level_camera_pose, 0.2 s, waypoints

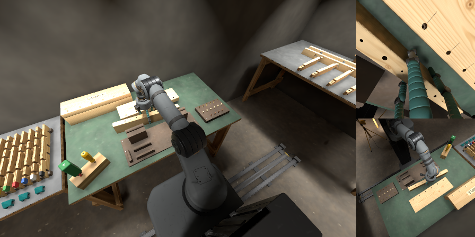R -226 825 664, 1 100 0, -39 0 92, 80. Base. Camera 865, 0 78 62, 100 0 0
R443706416501600500461500592080 B500500500

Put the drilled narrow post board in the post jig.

hold
